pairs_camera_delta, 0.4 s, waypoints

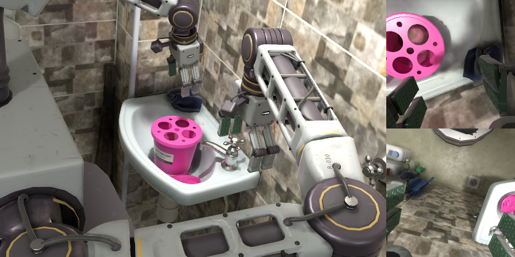R 102 45 1075, -13 82 56, -43 -55 71, 112. L -26 -132 1460, -2 67 74, -40 -68 61, 80. Camera 1634, 13 -82 -56

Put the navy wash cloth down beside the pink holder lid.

done
